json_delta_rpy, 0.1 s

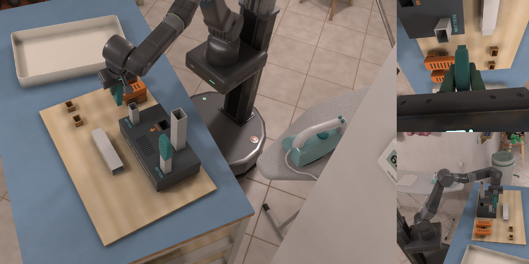R 664 59 237, -5 -26 -97, 98 -22 1, 22. Base. Camera 1171 887 1278, -45 -40 -80, -72 69 6

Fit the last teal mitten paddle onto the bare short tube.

{"arm": {"position": {"x": -9.9, "y": 12.4, "z": 5.1}, "grip": 0.00}}
